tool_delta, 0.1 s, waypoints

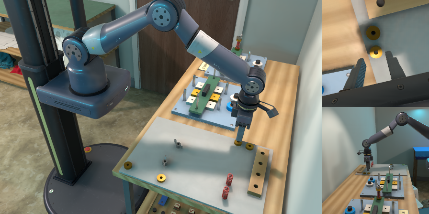R 288 693 730, 0 100 0, -35 0 -94, 40. Base. Camera 1531, 0 62 79, 100 -1 0

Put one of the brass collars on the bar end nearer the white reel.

R500500507500501500499 B500500500
